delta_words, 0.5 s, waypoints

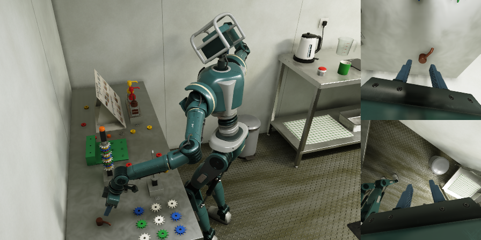R 351 879 2233, 2 100 -1, 52 0 86, 42. L -324 1070 895, -39 92 -3, 8 0 -100, 46. Base. Camera 1157, 0 56 83, 100 0 0

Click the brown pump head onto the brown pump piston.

L left 13 down 17 near 19 tipnear 1 ccw 12 tipleft 2
